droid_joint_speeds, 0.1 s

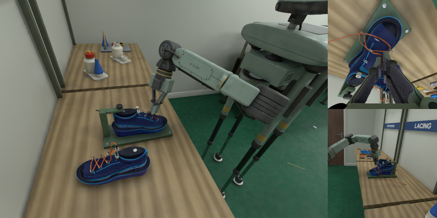R joints -42 113 75 111 84 99 79, 702 -98 139, 31 18 -93, -50 87 0, 2. Torso joints 603. Base. Camera 954 359 577, -43 -64 -64, -87 48 10

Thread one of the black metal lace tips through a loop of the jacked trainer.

[-0.21, -0.44, -0.26, -0.14, -0.39, -0.09, 0.95, 1.00, 0.000, 0.000, 0.000, 0.00]
